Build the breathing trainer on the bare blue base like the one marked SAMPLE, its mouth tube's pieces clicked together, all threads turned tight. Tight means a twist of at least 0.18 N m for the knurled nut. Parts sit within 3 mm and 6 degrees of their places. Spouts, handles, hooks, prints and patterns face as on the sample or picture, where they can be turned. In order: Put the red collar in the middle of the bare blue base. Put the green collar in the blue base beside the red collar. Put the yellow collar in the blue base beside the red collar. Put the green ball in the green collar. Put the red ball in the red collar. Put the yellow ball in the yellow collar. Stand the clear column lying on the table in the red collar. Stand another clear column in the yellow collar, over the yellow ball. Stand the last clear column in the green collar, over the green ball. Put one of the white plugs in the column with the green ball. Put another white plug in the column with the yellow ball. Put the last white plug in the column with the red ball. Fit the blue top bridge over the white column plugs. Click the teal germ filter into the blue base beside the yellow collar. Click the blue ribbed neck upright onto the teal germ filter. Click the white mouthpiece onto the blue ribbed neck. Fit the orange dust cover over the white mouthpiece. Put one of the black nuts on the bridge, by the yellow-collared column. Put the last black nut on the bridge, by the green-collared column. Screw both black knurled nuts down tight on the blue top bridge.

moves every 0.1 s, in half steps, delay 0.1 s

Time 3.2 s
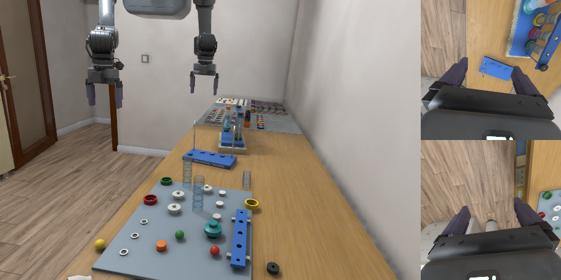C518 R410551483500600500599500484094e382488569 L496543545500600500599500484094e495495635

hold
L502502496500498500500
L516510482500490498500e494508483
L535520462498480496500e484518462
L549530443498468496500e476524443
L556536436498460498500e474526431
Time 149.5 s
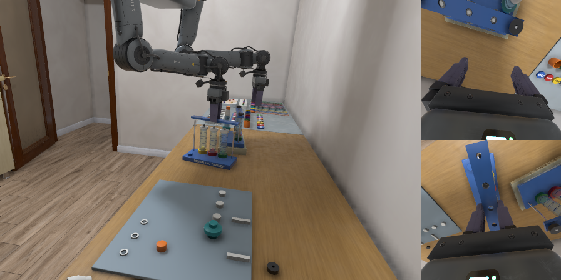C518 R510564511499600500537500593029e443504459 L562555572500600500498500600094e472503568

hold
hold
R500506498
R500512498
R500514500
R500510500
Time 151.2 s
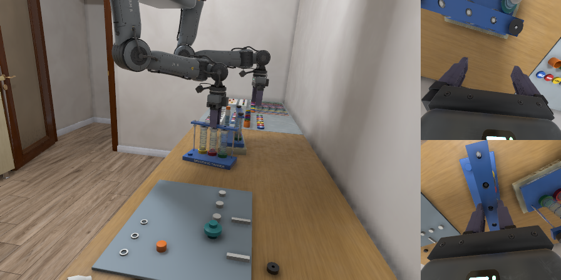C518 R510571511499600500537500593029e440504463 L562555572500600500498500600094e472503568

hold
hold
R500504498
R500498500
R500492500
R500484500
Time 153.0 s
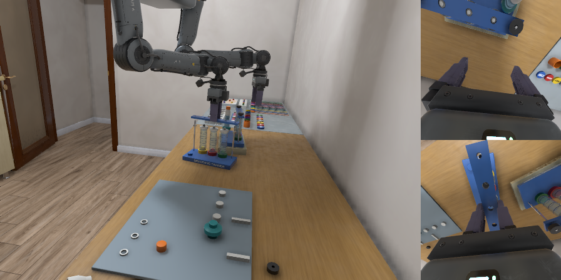C518 R510565511499600500537500593029e443504459 L562555572500600500498500600094e472503568

R500508502
R500508500
R500508500
hold
hold
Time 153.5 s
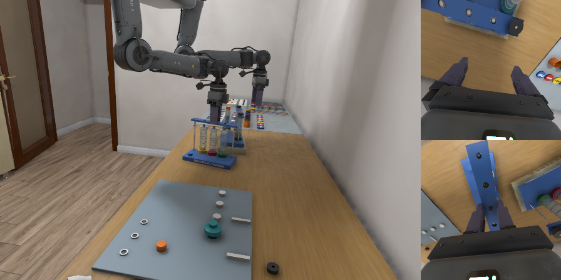C518 R510567512499600500537500593029e442504462 L562555572500600500498500600094e472503568

hold
R500508500
R500514500
R500514500
R500512500
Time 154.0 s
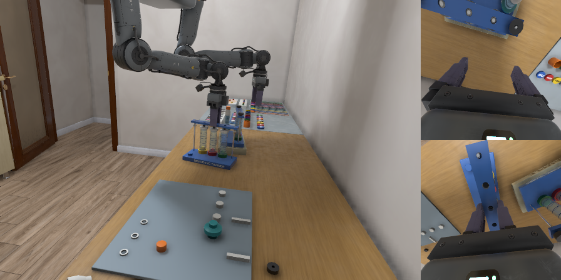C518 R510569512499600500537500593029e441504463 L562555572500600500498500600094e472503568

R498512500
R500512500
R500508500
hold
hold
R500498500
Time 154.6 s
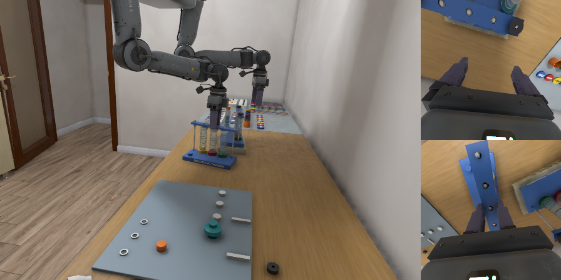C518 R510571512498600500537500593029e440503465 L562555572500600500498500600094e472503568

R500490500500500500500
R502480500
R502474498500500500500
R500472498
R500474500500502498500
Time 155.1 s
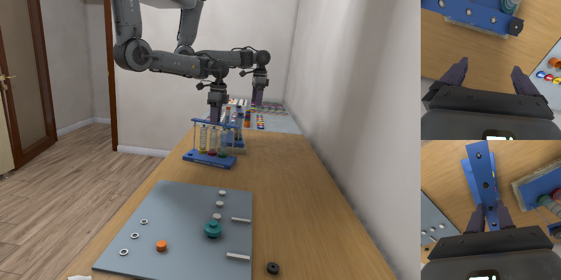C518 R510567511498600500537500593029e442504462 L562555572500600500498500600094e472503568

R500484500
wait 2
R500500500
hold
R500506500
R502512500
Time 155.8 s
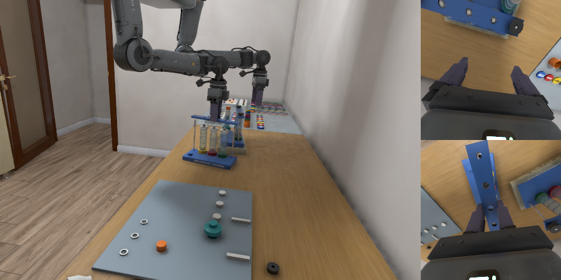C518 R510564511499600500537500593029e443504460 L562555572500600500498500600094e472503568

R502512500
R500510500
R500508500
R498508500500498500500
R498508500
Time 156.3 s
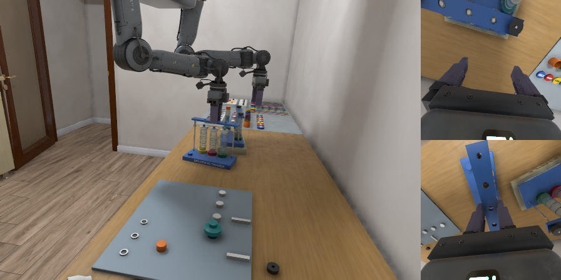C518 R511566511500600500538500593029e442504461 L562555572500600500498500600094e472503568

hold
hold
R498502500500500500500
R500496500
R498488500
R498484500
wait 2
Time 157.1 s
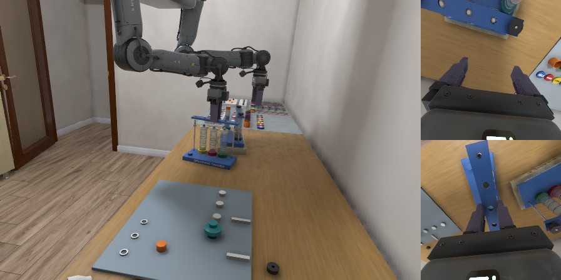C518 R510564511500600500537500593029e443504459 L562555572500600500498500600094e472503568

hold
R500504500
R498510500
R498512500
R498510500
R500508500
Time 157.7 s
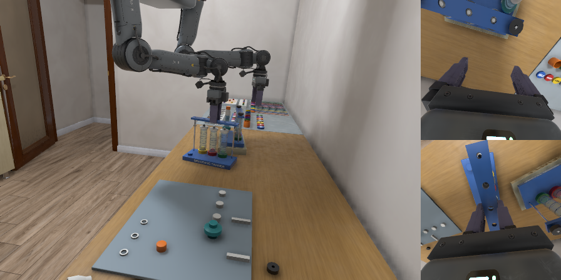C518 R510566511500600500537500593029e441504460 L562555572500600500498500600094e472503568

R500506500
R500504500
hold
hold
R500508500
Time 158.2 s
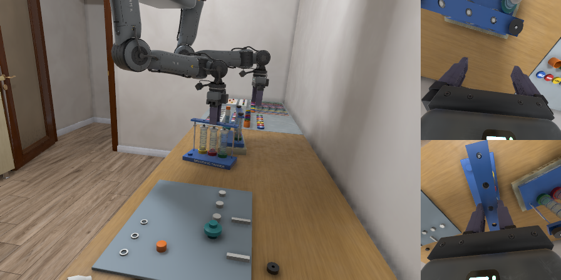C518 R510567511500600500537500593029e441504461 L562555572500600500498500600094e472503568

R500514500
R498514500
R500512500
R500512500
R500512500
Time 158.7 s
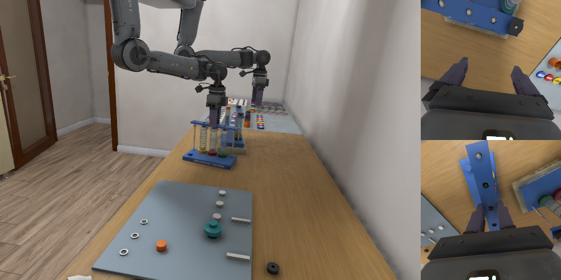C518 R510570511500600500537500593029e440504463 L562555572500600500498500600094e472503568

hold
R500504500500500502500
hold
hold
R498502498500500500510
